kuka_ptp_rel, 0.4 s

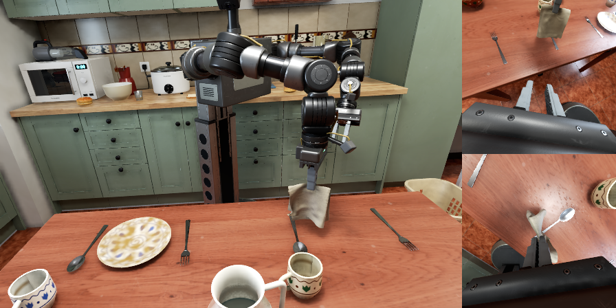R joints 101 28 -120 61 -72 19 -69, 644 -357 151, 1 0 -100, 24 -97 1, 3. L joints 92 15 -106 88 -32 5 -92, 591 -58 176, 15 -65 -74, -98 -21 -1, 26. Torso joints 715. Camera 922 -953 535, -64 65 -41, 73 68 -5

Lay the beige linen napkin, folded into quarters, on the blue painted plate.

R: PTP_REL {A1 3.34, A2 12.98, A3 -0.45, A4 10.59, A5 -0.78, A6 -4.23, A7 -3.11}
R: GRIP(5.1)
L: PTP_REL {A1 0.06, A2 -0.17, A3 0.02, A4 0.02, A5 -0.10, A6 -0.14, A7 0.15}
